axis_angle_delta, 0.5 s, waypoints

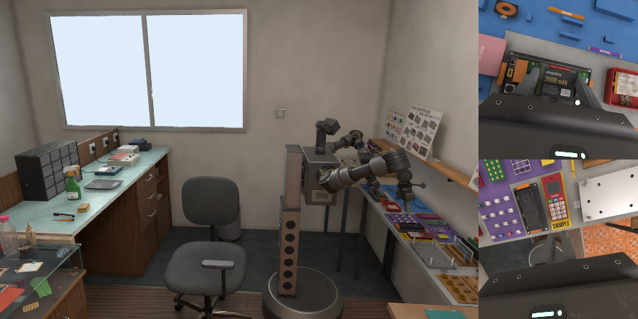R 476 -299 1014, 25 0 -97, 0 -100 -1, 13. L 538 236 892, 59 -1 -81, -1 -100 0, 69. Base. Camera -318 -1877 1754, -7 96 -29, 100 7 0

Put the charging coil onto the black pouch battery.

right position: 0.0 0.0 0.0
left position: 0.0 0.0 0.0; gripper: 8.4
base: 0.0 0.0 0.0
